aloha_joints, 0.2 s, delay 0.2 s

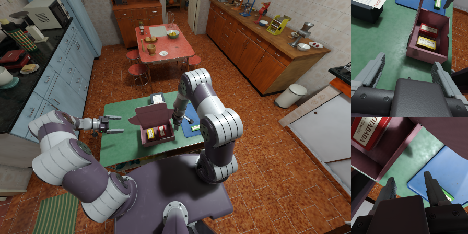R joints -6 25 44 94 3 17 -48, 403 -147 108, 0 2 -100, 77 -64 -1, 57. L joints 30 44 41 61 -128 -73 34, 476 236 170, 10 -81 -57, -99 -13 1, 94. Torso joints 839. Base. Camera 11 -17 851, 52 -14 -84, -26 -96 0
[0.526, 0.774, 0.714, 1.057, -2.233, -1.272, 0.585, 1.00, -0.107, 0.438, 0.768, 1.633, 0.061, 0.297, -0.831, 0.61, 0.839, 0.000, 0.000, 0.000]

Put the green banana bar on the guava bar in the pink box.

[0.525, 0.773, 0.714, 1.058, -2.233, -1.270, 0.585, 1.00, 0.239, 0.442, 0.777, 1.630, 0.020, 0.288, -1.648, 0.61, 0.839, 0.000, 0.000, 0.000]
